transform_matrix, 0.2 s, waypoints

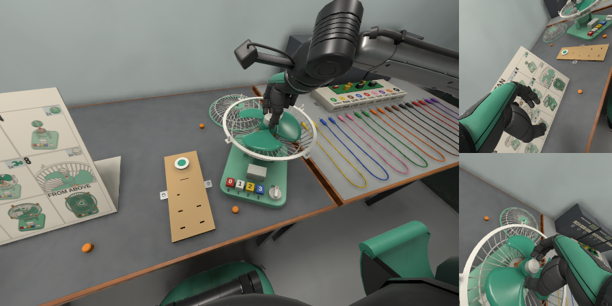R 435 -236 187, -1 0 -100, 94 -33 -1, 38, tips 14 21 124, 24 74 125, 7 73 125, -10 41 63, -21 39 58. L 302 390 245, 0 0 -100, -83 55 0, 39, tips 15 -20 124, 24 -74 125, 6 -74 125, -10 -40 66, -21 -39 59. Base. Camera 154 -26 446, 59 -23 -77, -30 -95 5
right matrix: 0.329 0.944 -0.008 0.435 0.944 -0.329 -0.003 -0.236 -0.006 -0.007 -1.000 0.187; gripper: 0.038; thumb: 0.014 0.021 0.124; index: 0.024 0.074 0.125; middle: 0.007 0.073 0.125; ring: -0.010 0.041 0.063; little: -0.021 0.039 0.058
left matrix: -0.554 -0.833 0.000 0.302 -0.833 0.554 -0.002 0.390 0.002 -0.001 -1.000 0.245; gripper: 0.039; thumb: 0.015 -0.020 0.124; index: 0.024 -0.074 0.125; middle: 0.006 -0.074 0.125; ring: -0.010 -0.040 0.066; little: -0.021 -0.039 0.059
base: 0.000 0.000 0.000

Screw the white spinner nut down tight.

right matrix: -0.109 0.994 0.002 0.434 0.994 0.109 -0.007 -0.237 -0.007 0.002 -1.000 0.187; thumb: 0.015 0.020 0.124; index: 0.024 0.073 0.124; middle: 0.006 0.073 0.125; ring: -0.010 0.041 0.064; little: -0.021 0.039 0.059
left matrix: -0.554 -0.833 0.000 0.302 -0.833 0.554 -0.001 0.390 0.001 -0.001 -1.000 0.245; little: -0.021 -0.040 0.059
